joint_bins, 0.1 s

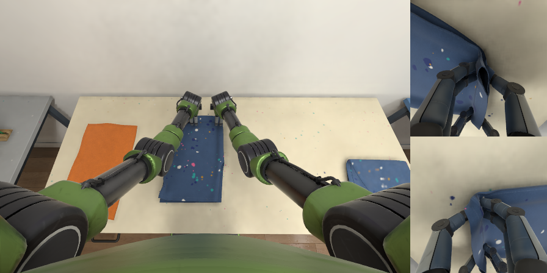R joints -16 31 44 -12 -44 -158, 646 -70 820, -14 0 -99, -99 0 14, 3, tips 0 -10 143, 12 10 145, -12 9 145. L joints -17 32 42 -12 -44 -157, 646 60 820, -14 0 -99, 99 -1 -14, 0, tips 0 11 144, 12 -6 147, -12 -7 146. Torso joints 738. Base. Head 0 63. Camera 96 0 1724, 45 0 -89, 0 -100 0

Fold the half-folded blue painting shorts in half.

128 124 138 129 125 127 0 128 128 128 128 128 128 128 128 128 128 124 137 128 125 128 0 128 128 128 128 128 128 128 128 128 128 128 128 128 128 128
